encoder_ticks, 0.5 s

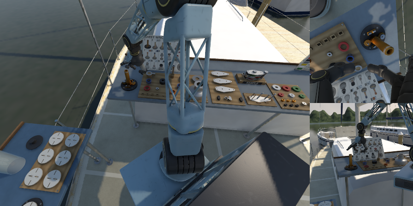R joints 30 23 22 110 -22 35 -16, 711 -160 172, 24 -12 -96, 91 38 18, 30, tips 0 -28 157, 30 124 157, 0 26 160, -30 124 157. Torso joints 484. Base. Camera 2 161 770, 50 -34 -79, -56 -83 0
2390,2312,2297,3298,1795,2449,1866,30,0,-28,157,30,124,157,0,26,160,-30,124,157,484,0,0,2048

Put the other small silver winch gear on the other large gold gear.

2591,2325,2416,3357,1867,2398,1434,30,0,-28,157,30,124,157,0,25,160,-30,124,157,484,0,0,2048
